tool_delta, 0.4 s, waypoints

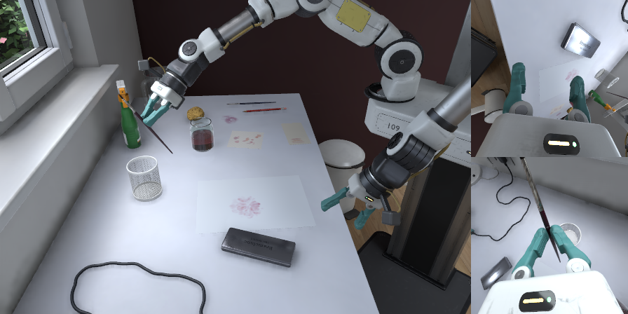R -225 398 763, -60 62 -50, -64 0 77, 4. L 214 529 558, -50 87 8, -85 -50 14, 72. Camera 635, -2 56 83, 100 3 0

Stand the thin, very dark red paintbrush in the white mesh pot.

R537536535485518509498 L500500500
